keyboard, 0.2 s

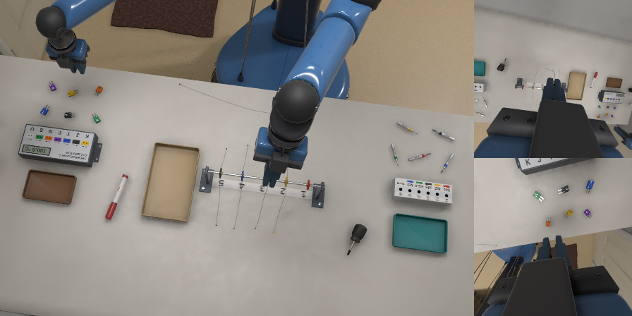R -426 1335 698, 0 100 0, -99 0 14, 13. L 79 1053 299, -15 92 -36, -98 -10 18, 3. Camera 2278, 1 95 31, 100 -1 0

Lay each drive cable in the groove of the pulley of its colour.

L> f32 w1 i1 z2
